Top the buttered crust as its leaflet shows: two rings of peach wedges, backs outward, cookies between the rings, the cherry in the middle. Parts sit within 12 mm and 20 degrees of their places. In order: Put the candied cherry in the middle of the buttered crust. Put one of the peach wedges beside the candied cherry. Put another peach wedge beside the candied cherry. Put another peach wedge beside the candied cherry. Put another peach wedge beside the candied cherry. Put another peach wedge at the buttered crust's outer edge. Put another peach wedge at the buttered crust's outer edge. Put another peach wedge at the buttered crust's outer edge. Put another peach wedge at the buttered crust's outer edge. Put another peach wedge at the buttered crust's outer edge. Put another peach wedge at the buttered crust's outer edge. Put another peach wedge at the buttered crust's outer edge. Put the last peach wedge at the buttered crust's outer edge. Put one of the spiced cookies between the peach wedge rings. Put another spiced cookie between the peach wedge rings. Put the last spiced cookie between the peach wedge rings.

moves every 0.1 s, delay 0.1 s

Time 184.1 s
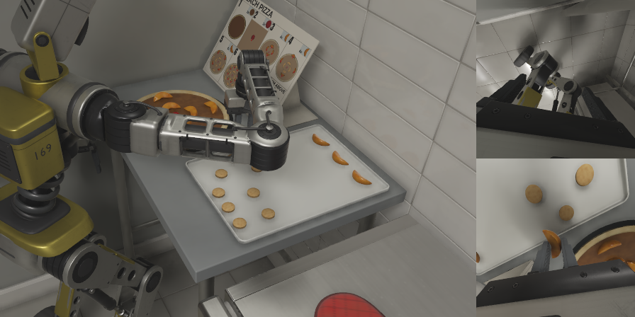C539 R509702535495600502402495481022e521658463 L389763559517597483599484506110e324724525

R441500534500512503500
R441500535500512503500
R441500535500512503500
R441500534500512503500e485499556
R441500534500512502500e479496557
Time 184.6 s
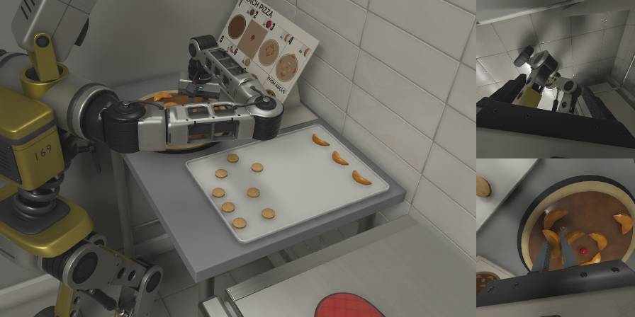C539 R477702554491600502400491503022e520658492 L389763559517597483599484506110e324724525

R441500534500512502500
R442502534500511502500
R445505533500511501500
R455510527500509501500
R470517518500506501500
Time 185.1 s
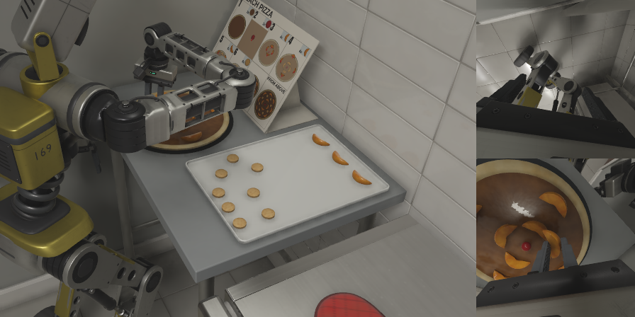C539 R445703572489599503404488524022e504658522 L389763559516597483599484506110e324724525

R485519509500504501500
R495516504
R499509501
hold
R501501500
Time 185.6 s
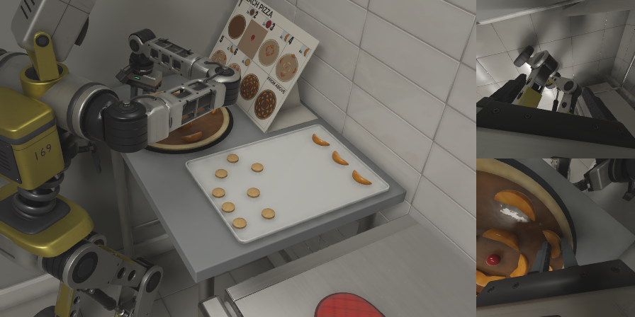C539 R436711577488599504406487531022e497662528 L389763559517597483599484506110e324724525

hold
hold
R500500500500500500510
R500500500500500500508
hold
hold
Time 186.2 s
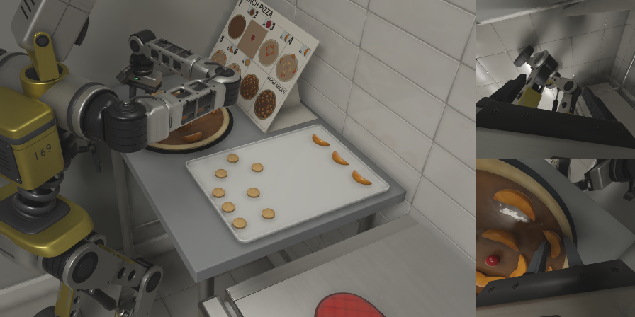C539 R436711577488599504406487530030e497662528 L389763559517597483599484506110e324724525

R500495500
R500485500
R510478496
R528476490500500499500e518485483
R546481483e529487469
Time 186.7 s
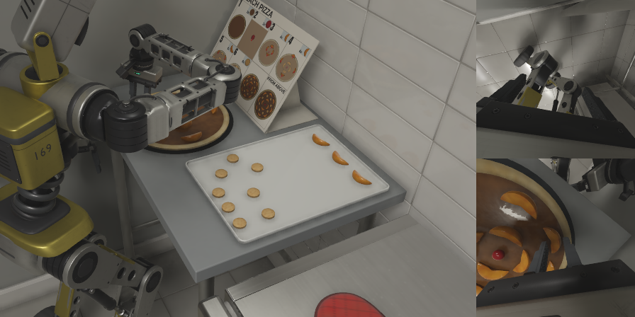C539 R438706576488599504406487530030e499659527 L389763559517597483599484506110e324724525

R558489478500500499500
R564496476499500498500
R565499476
R566500477499498498500
R567501477499495497500
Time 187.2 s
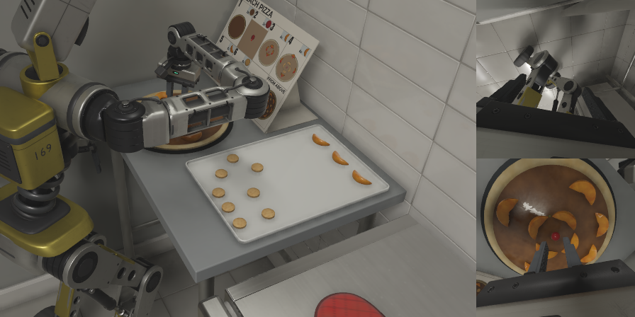C539 R468700565490599504405489531030e515657505 L389763559517597483599484506110e324723525

R567501478499492496500e513497457
R566500479500488497500e509496461
R566499480500484497500e506497466
R567500480499482497500
R568500481499482496500
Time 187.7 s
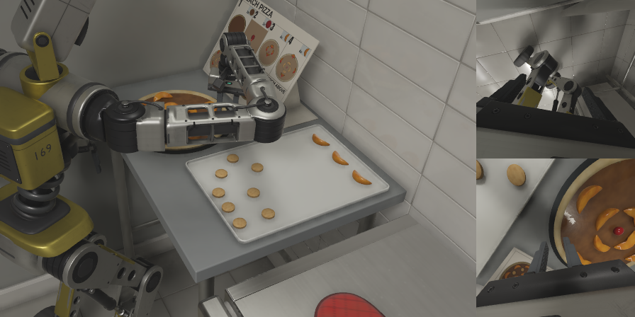C539 R505700553494600502401494513030e521656482 L389763559517597483599484506110e324724525

R568501483500481497500
R568500485500478497500
R569500487500476497500
R566500492500475498500
R562501496500474498500e498494523 Le500500499
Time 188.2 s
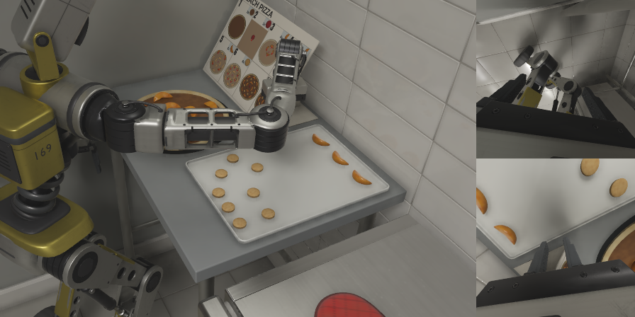C539 R542700544499600500403499475030e522656476 L389763559517597483599484506110e324724525

R553505500500475498500e497495527
R537513502500481499500e496500526
R521519503500488499500
R509516503500494499500
R502509503
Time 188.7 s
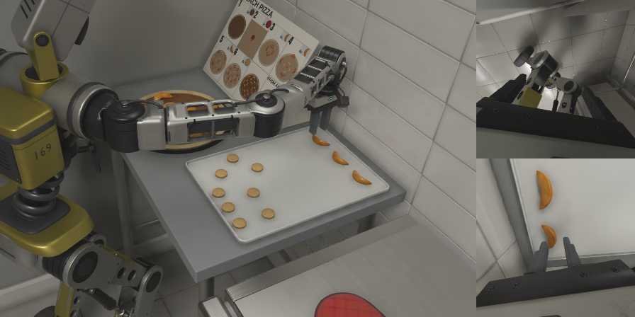C539 R566705543499600500419499441030e521656487 L389763559517597483599484506110e324723525

R500504502
R500501501500500499500
hold
hold
R502509502500501500510
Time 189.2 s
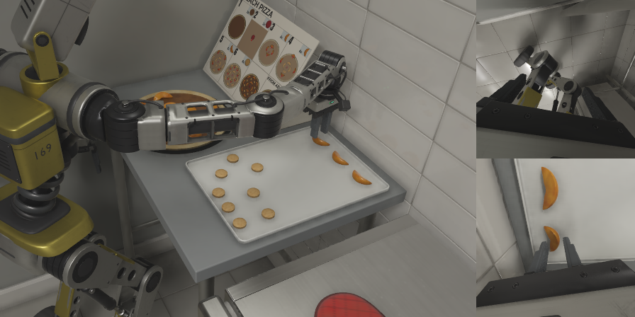C539 R567707543500600500420500439030e520657488 L389763559517597483599484506110e324723525

R503517503
R502516503
R500510501
R500505500
hold
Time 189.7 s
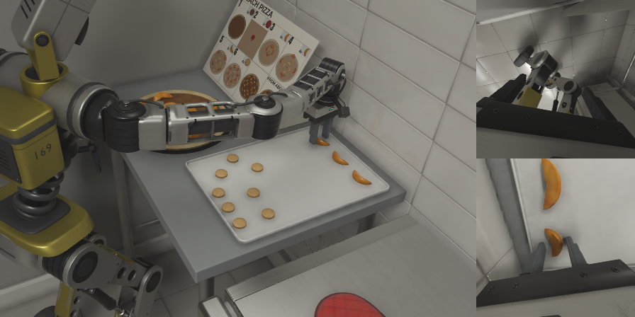C539 R567713544500600500420500440040e520659490 L389763559517597483599484506110e324723525

hold
hold
R500500500500500500478
hold
hold
hold
